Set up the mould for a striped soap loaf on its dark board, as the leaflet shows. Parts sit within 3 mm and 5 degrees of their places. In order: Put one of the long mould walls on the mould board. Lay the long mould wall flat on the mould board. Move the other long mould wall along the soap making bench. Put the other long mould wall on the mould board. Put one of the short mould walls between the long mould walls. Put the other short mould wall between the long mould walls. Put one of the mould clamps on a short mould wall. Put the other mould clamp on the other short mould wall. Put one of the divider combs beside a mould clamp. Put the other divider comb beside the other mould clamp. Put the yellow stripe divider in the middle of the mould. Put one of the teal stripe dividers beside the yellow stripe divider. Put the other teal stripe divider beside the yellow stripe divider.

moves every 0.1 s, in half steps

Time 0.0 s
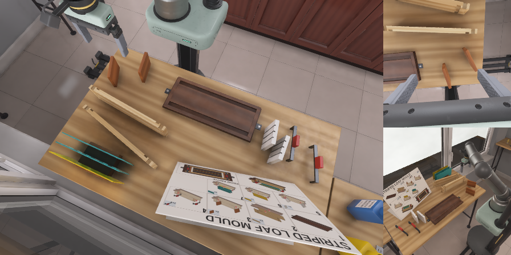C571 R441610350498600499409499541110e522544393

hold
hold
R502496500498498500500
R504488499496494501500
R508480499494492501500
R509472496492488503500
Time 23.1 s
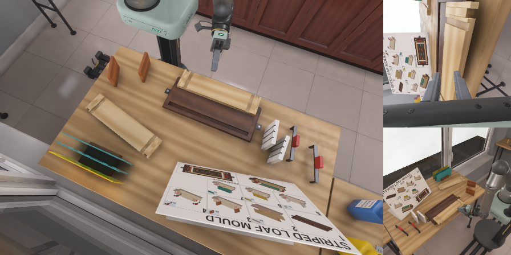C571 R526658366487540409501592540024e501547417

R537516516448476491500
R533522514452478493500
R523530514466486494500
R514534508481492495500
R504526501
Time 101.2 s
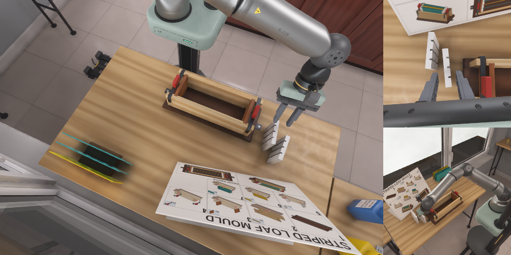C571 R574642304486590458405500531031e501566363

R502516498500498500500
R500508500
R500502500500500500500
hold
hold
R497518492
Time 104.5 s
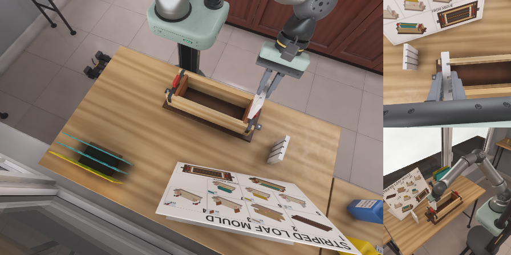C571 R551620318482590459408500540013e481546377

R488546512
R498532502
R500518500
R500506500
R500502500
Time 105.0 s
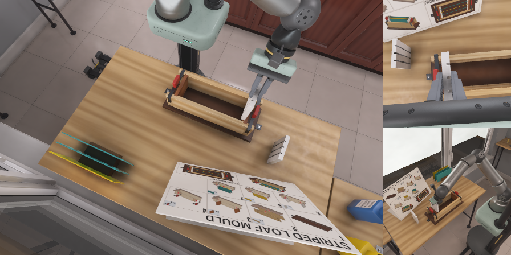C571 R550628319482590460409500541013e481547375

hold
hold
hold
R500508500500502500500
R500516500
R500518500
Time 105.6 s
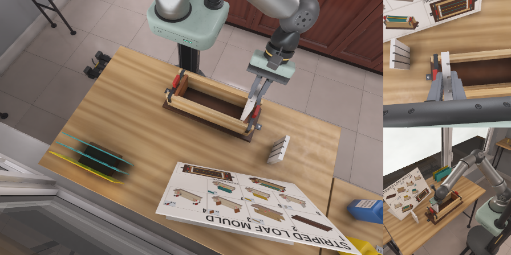C571 R550629319482590460409500541013e481548375

R500518502
R500530502
R500544500
R500552498e502524477
R500552500
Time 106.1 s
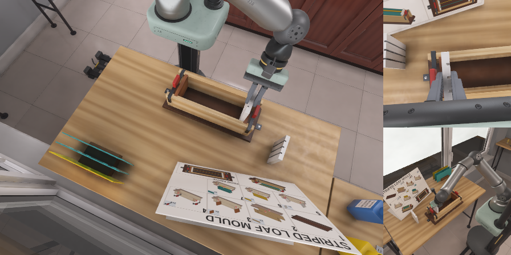C571 R550640319482590460409500541013e482551371

R500548500
R502538500
R502526500
R500516500500500498500
hold
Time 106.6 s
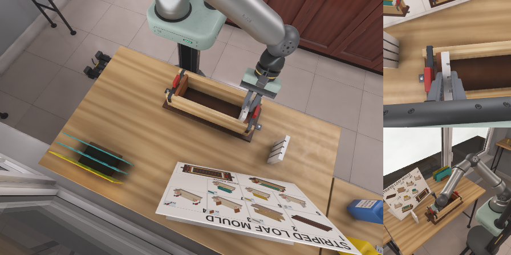C571 R550649319482590460409500541013e484555368

hold
hold
R502502500500500500512
hold
hold
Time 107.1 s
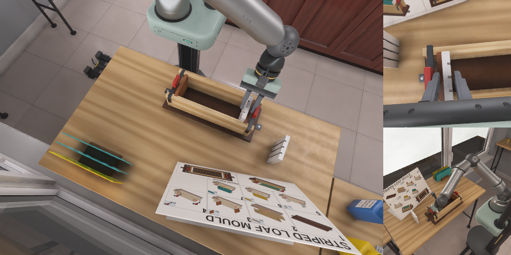C571 R550649319482590460409500541025e484555368

hold
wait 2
R498480500
R502458498
R514438487501500496500e492488512
R529432472504500491512
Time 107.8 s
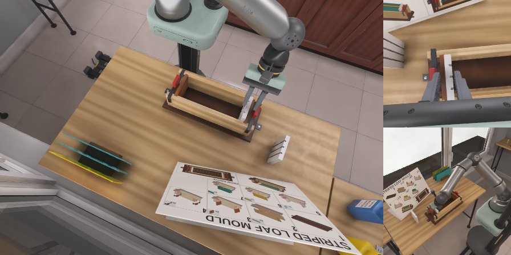C571 R551641318483590460409501541025e483553370

R550456450506500487500
R569488434505500485500
R576508425502502489500
R574510425498504498500e577564463
R570512426496504509500e598570472
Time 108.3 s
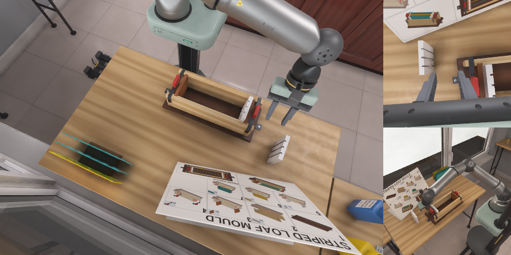C571 R569636302491593464410508543037e495564363

R560516430493504516500e611570484
R546522451493504516500
R529526470494504511500
R513522483
R505516493
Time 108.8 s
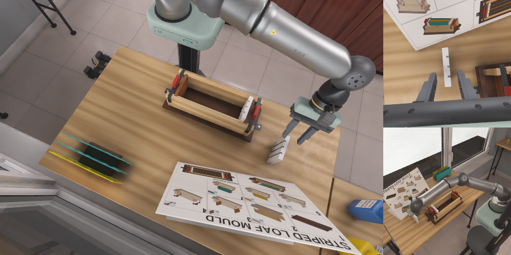C571 R580642290480590461411500546037e516579361

hold
hold
hold
hold
R497518492
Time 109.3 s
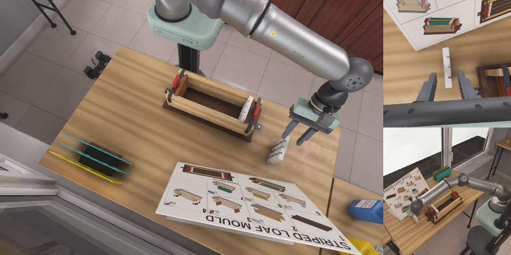C571 R580643290480589460411500546037e516579361

R493536485
R490544481
R489540484
R492530487
R496516491
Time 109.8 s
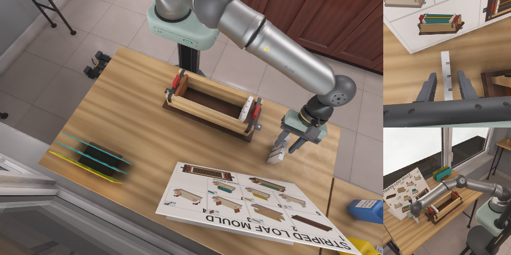C571 R578653286480590460411500546037e516584359

R499506496
hold
hold
R500500500500500500463
hold
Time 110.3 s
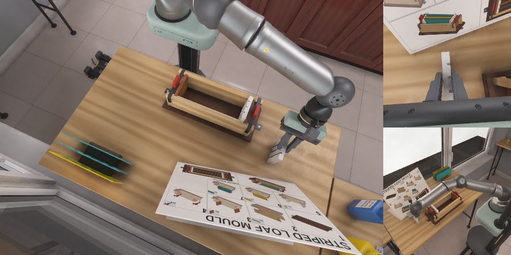C571 R578654285480589460411500546013e516585359

hold
hold
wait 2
R500480500
R498456502
R494430503500504500500e498472509
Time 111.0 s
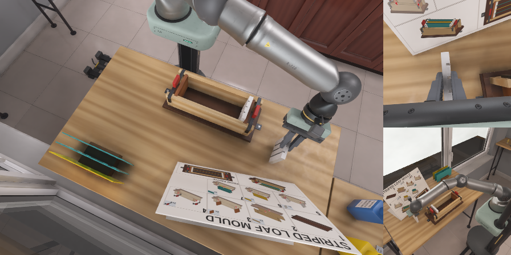C571 R577647285480589460411500546013e516583360

R487414505500510500500e498470509
R469412510500526500500
R448422518500542500500
R437444522500552502500
R433464523500556502500
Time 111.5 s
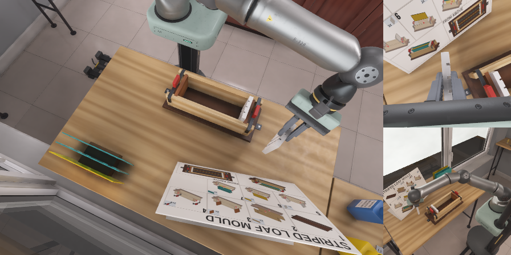C571 R567628288469589468428500569013e514573363

R433480525500558500500
R431488525500558500500
R432496527500558502500e473494495
R434500528500558502500e468496492
R438498530500556500500e466494494
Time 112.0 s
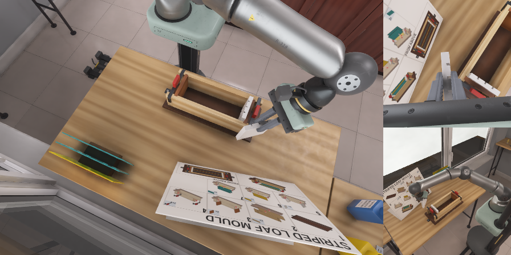C571 R549626295456589488475500597013e507570362

R441496531502556500500
R441498533502558500500
R441500533500558500500
R444498537500556500500
R448496538500556500500
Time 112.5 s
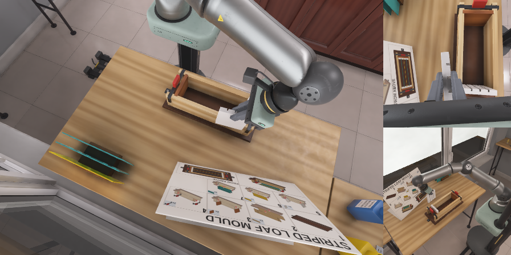C571 R531625305458589515534500594013e495566362

R450498540500558500500
R453498541500558500500e443480509
R453498545500558500500
R455498545500556500500
R458498548502556500500
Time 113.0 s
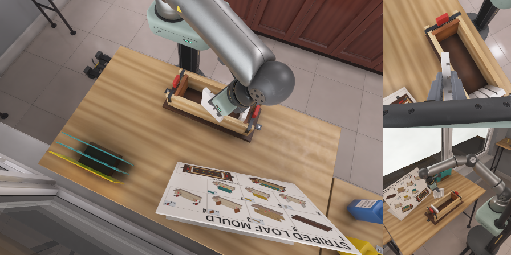C571 R519625315470589533574501567013e480559366

R460498548502558500500
R460496550500558500500
R463496552500556500500
R465498553500556500500
R465498551500558500500e451458556
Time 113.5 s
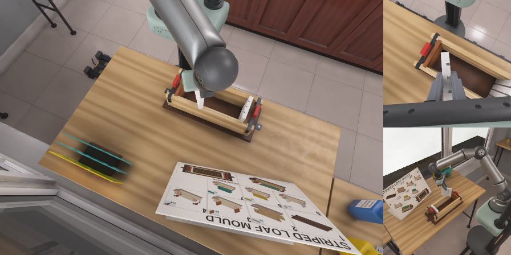C571 R507624331494589544599501512013e466547377

R463498552500558500500
R462500550500556498500
R468504547500552500500
R471506540500546500500
R479510528500532500500
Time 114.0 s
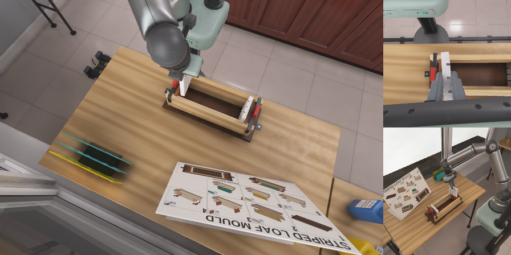C571 R498626343516590541593500464013e457536394

R487512517500520500500
R495514507
R498510502
R500504500
R500502498
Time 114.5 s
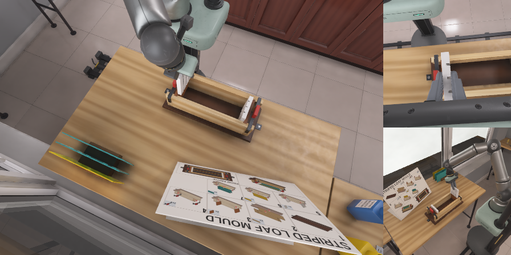C571 R497628344518590540591500459013e456535396

hold
R500500500
hold
hold
R500506500502500500500
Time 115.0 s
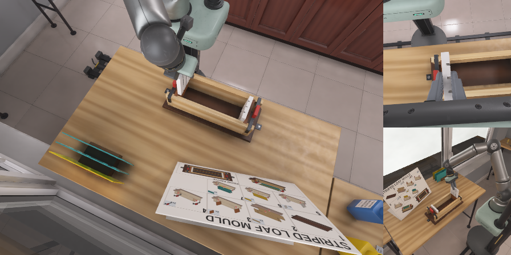C571 R497628344518590541591500459013e456535396

R500514500
R500518498
R500520500
R500532500
R500544500e487518482
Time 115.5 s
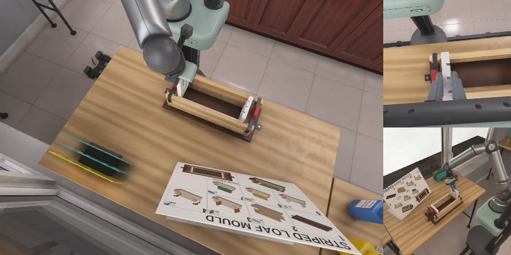C571 R496635344518589541591500459013e455537393

R500552500e483522477
R498552500e487522476
R500546500
R500538500
R500524500
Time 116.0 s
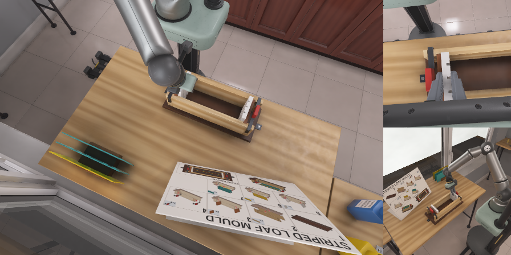C571 R496647344518589541591500459013e453543387

R500514500500502500500
hold
R500502500
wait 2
R500500500500500500512
hold
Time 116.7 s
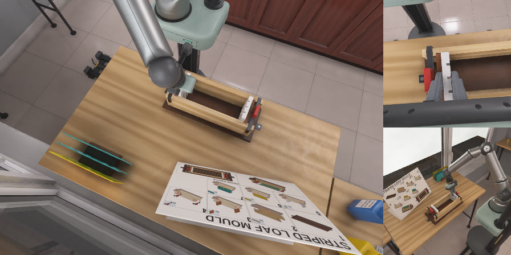C571 R496649344518589541591500458016e453544386

hold
hold
hold
hold
R500480500
R498460498498498500500
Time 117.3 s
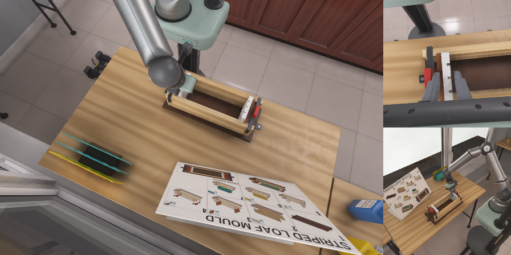C571 R496648344518589541591500459025e453543387

R484446489492492501500
R465442474482484503500
R445458457470474503500
R431478444462466501490e484486535
R423494435459464499500e471494530
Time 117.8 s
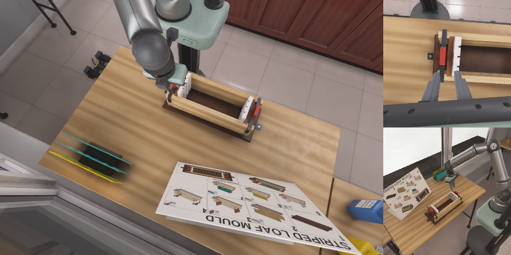C571 R485636335511596524597494477017e453536396

R423500435459464497500e464500527
R425504435458462495500
R422506433460460493500
R421506433466458494500
R419506434469458496500
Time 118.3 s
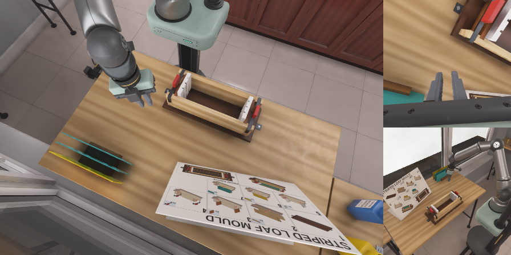C571 R464637316514599492598487518015e439540401

R421506435473458495500
R419506438475458497500e424564494
R421506435477458498500
R419506436479458498500
R421506437482458499500
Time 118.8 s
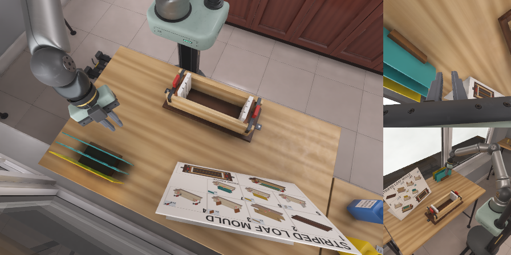C571 R445638300524595478584491554015e421558398

R420506440482458499500
R422504439482458501500
R422506439482460503500
R428506442482464503500
R436504449484468503500
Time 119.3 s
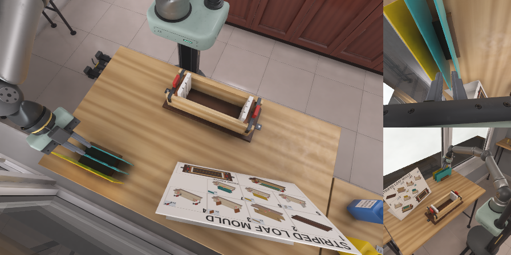C571 R422639281534590474554503584015e415580385

R450502462488476502500
R467502474492482501500
R481500483494490501500
R490500490496494501500
R493500497
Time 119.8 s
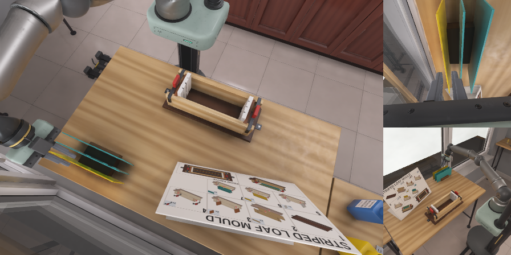C571 R413640274538589473540510591015e420591375

R498500498
hold
hold
R506510497504500499500
R511520494508500499500
